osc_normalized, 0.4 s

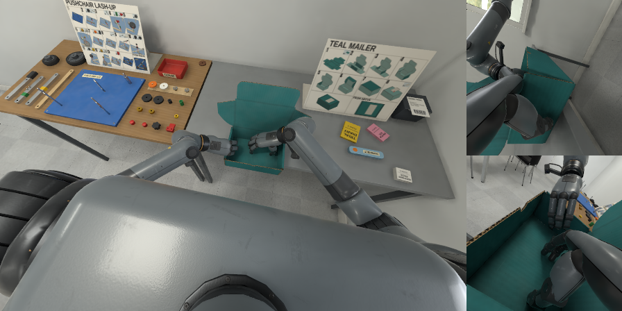R 434 -49 818, 0 1 -100, -1 100 1, 70, tips 17 2 123, 27 89 125, 6 88 124, -16 90 121. L 415 99 829, 54 -19 -82, 9 98 -17, 11, tips 17 -34 123, 25 -61 124, 6 -62 124, -14 -61 121. Base. Head 12 66. Camera 104 12 1456, 41 9 -91, 21 -98 0

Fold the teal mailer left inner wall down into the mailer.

[0.000, 0.000, 0.000, 0.000, 0.000, 0.000, -0.43, 0.000, 0.000, 0.000, 0.000, 0.000, 0.000, 0.000, 0.000, 0.000, 0.000, 0.000, 0.000, 0.000, -0.003, -0.027, 0.000, 0.000, 0.000, 1.00, 0.006, -0.045, -0.010, 0.000, 0.022, -0.006, 0.000, 0.010, 0.000, -0.001, 0.015, -0.007, 0.000, 0.000, 0.001, 0.000, 0.000]
